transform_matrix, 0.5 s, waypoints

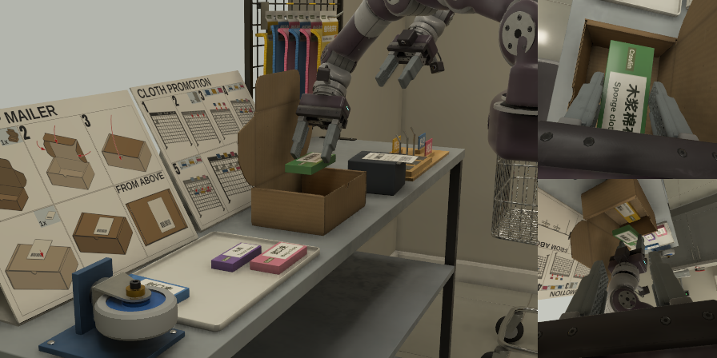R 418 -254 257, 23 73 -64, -95 31 1, 50. L 501 3 131, 2 61 -79, 100 0 2, 54. Base. Camera -54 1307 415, 43 -87 -23, -90 -44 0
right matrix: -0.202 -0.951 0.232 0.418 -0.605 0.308 0.734 -0.254 -0.770 0.008 -0.638 0.257; gripper: 0.050
left matrix: -0.007 1.000 0.015 0.501 0.792 -0.003 0.611 0.003 0.611 0.016 -0.792 0.131; gripper: 0.054
base: 0.000 0.000 0.000

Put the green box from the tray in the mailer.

right matrix: -0.207 -0.949 0.238 0.418 -0.604 0.315 0.732 -0.253 -0.769 0.008 -0.639 0.257
left matrix: -0.004 1.000 0.012 0.501 0.790 -0.004 0.612 0.004 0.612 0.012 -0.790 0.073; gripper: 0.048
